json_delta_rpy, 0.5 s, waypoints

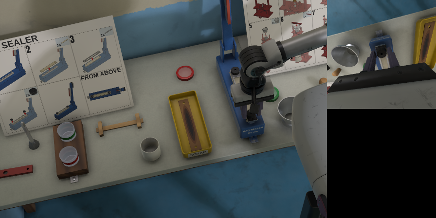R 575 161 93, 0 0 -100, 0 100 0, 32. Camera -313 453 1384, 60 -3 -80, -19 -98 -10

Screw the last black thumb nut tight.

{"arm": {"position": {"x": 0.0, "y": -0.4, "z": 0.2}, "rotation": {"roll": -0.2, "pitch": -0.1, "yaw": 64.9}}}
